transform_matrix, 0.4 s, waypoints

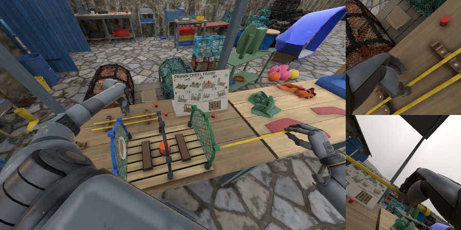R 621 -330 213, 67 56 -48, 37 31 88, 4, tips 16 34 123, 24 54 125, 6 55 124, -13 55 120. L 501 572 59, -40 -30 -87, -69 -53 50, 47, tips 17 -15 123, 26 -79 125, 6 -79 125, -15 -78 121. Base. Camera 122 33 657, 61 28 -74, 42 -91 0
right matrix: -0.645 0.369 0.669 0.621 0.764 0.313 0.564 -0.330 -0.001 0.875 -0.484 0.213; gripper: 0.004; thumb: 0.016 0.034 0.123; index: 0.024 0.054 0.125; middle: 0.006 0.055 0.124; ring: -0.013 0.055 0.120
left matrix: 0.605 -0.689 -0.401 0.501 -0.797 -0.527 -0.296 0.572 -0.008 0.498 -0.867 0.059; gripper: 0.047; thumb: 0.017 -0.015 0.123; index: 0.026 -0.079 0.125; middle: 0.006 -0.079 0.125; ring: -0.015 -0.078 0.121
base: 0.000 0.000 0.000

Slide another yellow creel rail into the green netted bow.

right matrix: -0.645 0.370 0.668 0.614 0.764 0.309 0.566 -0.321 0.003 0.876 -0.482 0.213; gripper: 0.000; thumb: 0.021 0.054 0.115; index: 0.023 0.041 0.120; middle: 0.006 0.051 0.123; ring: -0.013 0.052 0.119
left matrix: 0.605 -0.690 -0.398 0.501 -0.796 -0.528 -0.295 0.572 -0.007 0.496 -0.869 0.059; index: 0.027 -0.079 0.125
